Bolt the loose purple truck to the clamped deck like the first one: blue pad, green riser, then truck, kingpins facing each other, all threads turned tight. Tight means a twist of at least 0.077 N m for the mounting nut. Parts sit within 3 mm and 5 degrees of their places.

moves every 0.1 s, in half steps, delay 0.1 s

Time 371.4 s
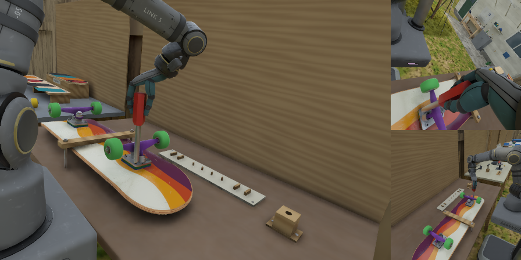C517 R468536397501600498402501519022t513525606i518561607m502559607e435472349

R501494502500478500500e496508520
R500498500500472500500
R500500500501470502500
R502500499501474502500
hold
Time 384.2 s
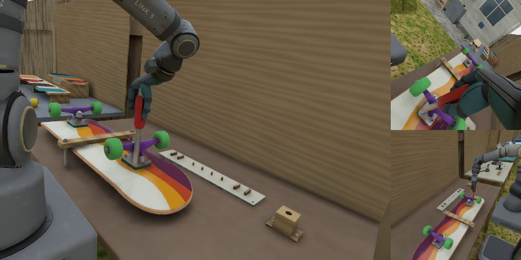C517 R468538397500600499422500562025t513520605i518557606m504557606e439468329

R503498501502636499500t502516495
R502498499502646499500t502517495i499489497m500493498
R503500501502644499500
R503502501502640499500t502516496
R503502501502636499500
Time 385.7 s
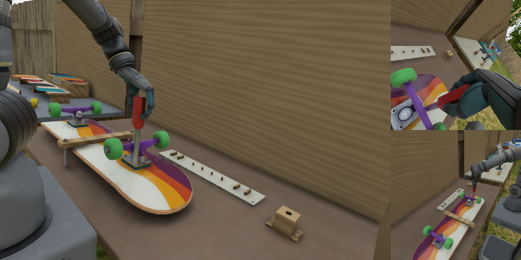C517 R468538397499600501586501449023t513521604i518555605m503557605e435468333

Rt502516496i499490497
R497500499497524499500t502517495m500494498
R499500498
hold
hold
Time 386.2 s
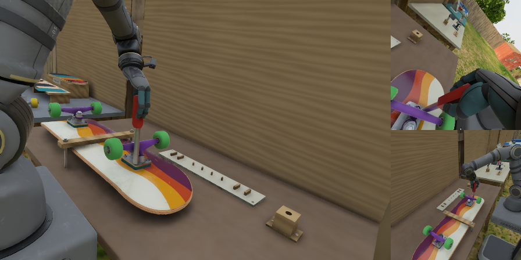C517 R468538397501600500552500415023t513521604i518556605m503556605e451472342

Rt501510498i500493499m500496499
R502500499500498500500t500502500i500499500m500499500
Rt500499500i500501500m500501500
R502500499500490500500t500499500m500502500
R504498499500450500500t500498500i500502500m500502500
R506498498501406502500t500498500i500502500m500503500
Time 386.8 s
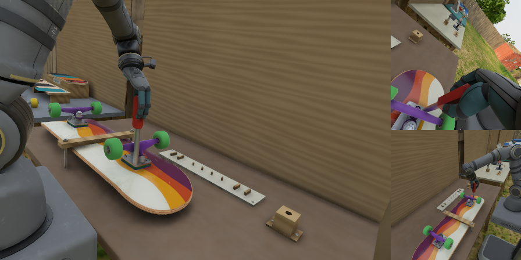C517 R468538397501600500553500415026t513519605i518557606m503558606e450472341

R503496497500374500500t500494500i500507500m500506500
R499492498497366499500t500495500
R500494500499360498500t500497500
R501496502499356498500
R503500501502352499500
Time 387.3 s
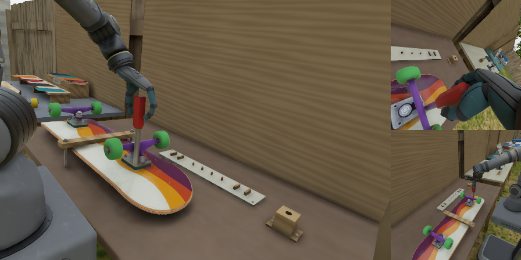C517 R467538396499600499598501481038t513514605i518564606m503564606e420468327

R504502501502352499500
R505504502502356499500
R505502502502360499500
R504500501502364499500
R504498501502366499500
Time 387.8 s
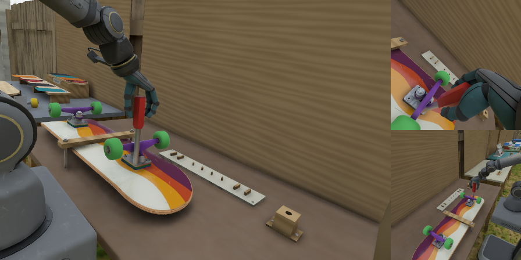C517 R467538397499600500564501577039t513514605i518565606m503565606e419470308

R504496501500364500500
R505494502500358500500e601494535
R503496503502354499500
R503500503502352499500
R501502502502354499500
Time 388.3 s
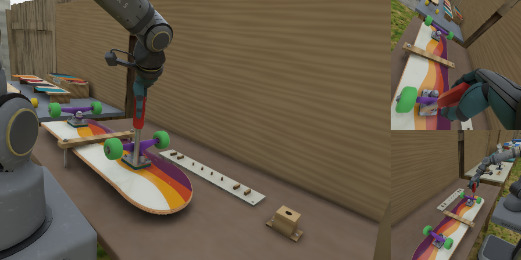C517 R467537397499600499468501595039t513514605i518565606m503565606e441469309

R500502500504358499500e446506711
R500502500504358499500
R503502497501356502500
R505504496499384504500
R503502497498430505500
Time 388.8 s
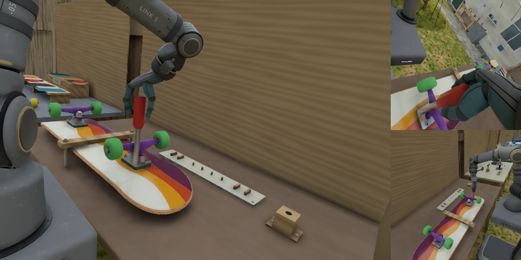C517 R467538397502600500402502518039t513514605i518565606m503565606e435471347

hold
hold
hold
hold
R504500499502498499500t500505500i500496500m500496500
R504500499502494499500t500506500i500494500m500494500
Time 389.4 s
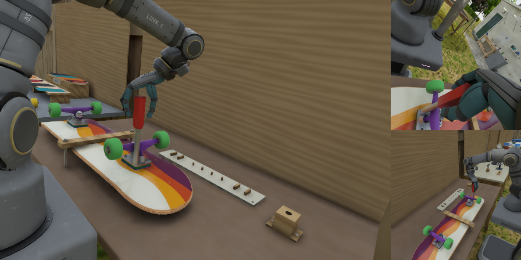C517 R467538397500600499401500488038t513514605i518565606m503564606e436474354

R504500499502492499500t500506500i500494500m500494500
R502500499500492500500t500505500i500494500m500494500
R501500497t500504500
R501500497500508500500t500503499i500497499m500498499
R499502498500550500500t500510497i499494498m500497498e494486470
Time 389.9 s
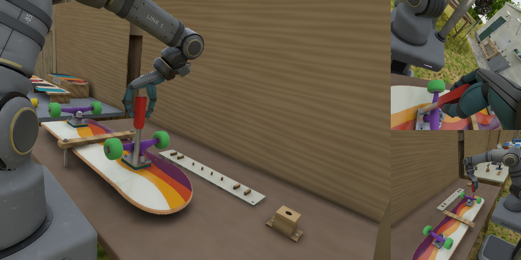C517 R468538397500600500401500483025t513520605i518557606m503557606e436474354

R500502500502598499500t501516496i499491497m500496498
R501498502502628499500t501516496i499491497m500495498
R501496502500638500500t502516496i500490497m501494498
R503496501499642503500
R504496501501646502500
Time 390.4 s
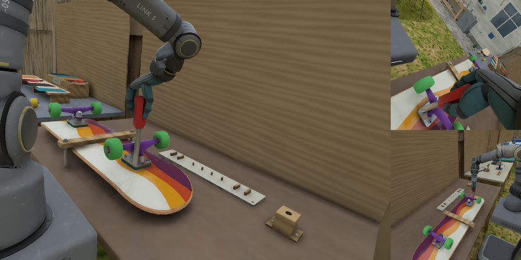C517 R467538397502600499416502555023t512521604i518556605m503557605e436468337

R504496501503648501500
R504498501503650497500
R503500501503646497500
R503502501501642497500
R504502501502636499500
